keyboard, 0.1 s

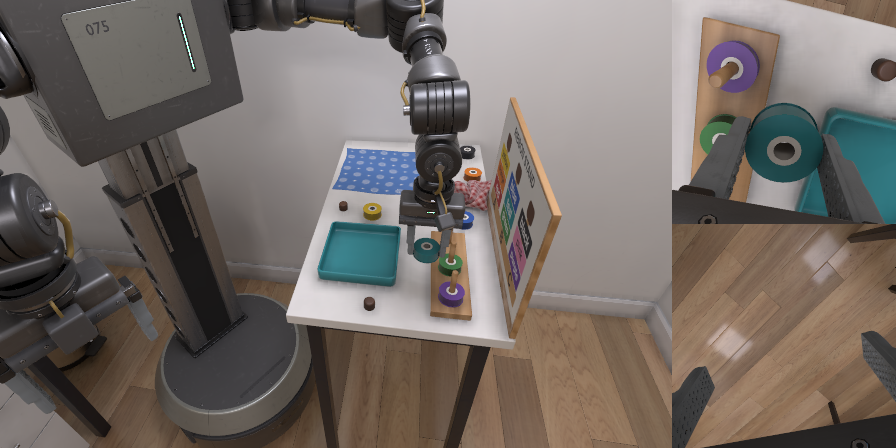R -298 403 258, 0 100 0, 68 0 73, 110. L 146 542 575, 0 100 -1, -98 0 19, 49. Base. Camera 1451, -4 63 77, 100 6 0

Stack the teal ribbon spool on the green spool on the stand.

L> d16 r2 w12 x4
